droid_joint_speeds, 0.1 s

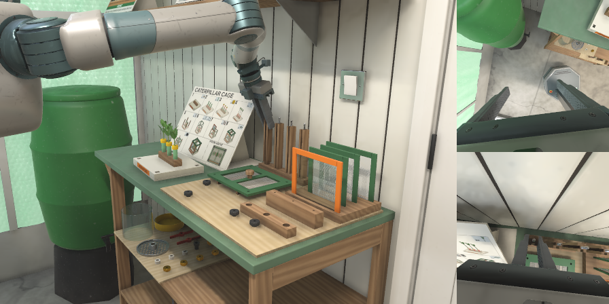R joints 104 44 -120 81 -101 60 -112, 784 -412 175, 38 -18 -91, -43 -90 0, 21. L joints 109 79 -83 128 -70 108 -127, 397 419 339, 0 0 -100, 0 -100 0, 128. Torso joints 788. Base. Camera -484 -1012 456, 83 50 -26, 52 -86 0

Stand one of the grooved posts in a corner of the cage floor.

[0.07, 0.02, 0.03, 0.03, 0.04, 0.08, -0.03, 1.00, 0.00, 0.00, 0.00, 0.00, 0.00, 0.00, 0.00, 0.00, 0.000, 0.000, 0.000, 0.00]
